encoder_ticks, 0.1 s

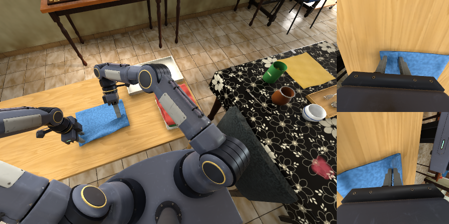R joints -21 88 14 37 -9 98 -54, 457 103 40, -64 4 -77, -77 -1 64, 4. L joints 28 38 13 112 -48 36 -66, 406 300 19, -2 -3 -100, 100 2 -2, 33. Torso joints 510. Base. Camera 35 -20 726, 45 -16 -88, -33 -94 0
1813,3054,2210,2470,1942,3161,1438,4,2370,2483,2198,3320,1499,2453,1299,33,510,0,0,2048

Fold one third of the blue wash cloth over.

1813,3054,2210,2469,1942,3161,1438,6,2373,2481,2199,3325,1500,2450,1297,30,510,0,0,2048
